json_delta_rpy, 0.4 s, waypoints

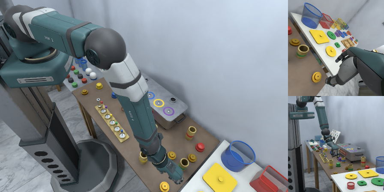R 524 -393 166, 0 0 -100, 75 -67 0, 41, tips 15 8 125, 15 85 125, 6 43 75. Camera 330 -589 900, 17 68 -72, 98 -18 6

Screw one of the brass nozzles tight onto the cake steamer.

{"arm": {"position": {"x": 0.2, "y": 0.0, "z": -106.8}, "grip": 0.43, "thumb": {"thumb_x": 0.0, "thumb_y": -0.2, "thumb_z": 0.0}, "middle": {"middle_x": 0.0, "middle_y": 0.0, "middle_z": 0.1}}}
